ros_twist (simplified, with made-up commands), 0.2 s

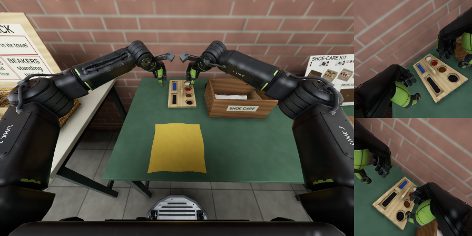R 657 -64 185, 9 15 -99, 98 17 11, 30, tips 15 24 124, 21 69 125, 4 69 125, -13 70 122, -28 72 109. L 658 77 186, 10 -15 -98, -99 11 -12, 30, tips 15 -24 124, 21 -69 125, 4 -69 125, -13 -70 122, -28 -71 109. Base. Head 0 49. Camera 102 5 528, 66 0 -75, 0 -100 0

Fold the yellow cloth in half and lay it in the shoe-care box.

right_twist: {linear: {x: -0.028, y: -0.010, z: -0.004}, angular: {x: 0.00, y: 0.00, z: 0.00}}
right_gripper: {position: 0.030}
right_thumb: {thumb_x: 0.000, thumb_y: 0.000, thumb_z: 0.000}
right_index: {index_x: 0.000, index_y: 0.000, index_z: 0.000}
right_middle: {middle_x: 0.000, middle_y: 0.000, middle_z: 0.000}
right_ring: {ring_x: 0.000, ring_y: 0.000, ring_z: 0.000}
right_little: {little_x: 0.000, little_y: 0.000, little_z: 0.000}
left_twist: {linear: {x: -0.028, y: -0.010, z: -0.004}, angular: {x: 0.00, y: 0.00, z: 0.00}}
left_gripper: {position: 0.030}
left_thumb: {thumb_x: 0.000, thumb_y: 0.000, thumb_z: 0.000}
left_index: {index_x: 0.000, index_y: 0.000, index_z: 0.000}
left_middle: {middle_x: 0.000, middle_y: 0.000, middle_z: 0.000}
left_ring: {ring_x: 0.000, ring_y: 0.000, ring_z: 0.000}
left_little: {little_x: 0.000, little_y: 0.000, little_z: 0.000}
cmd_vel: {linear: {x: 0.000, y: -0.001}, angular: {z: 0.00}}
head: {pan: 0.00, tilt: 0.00}
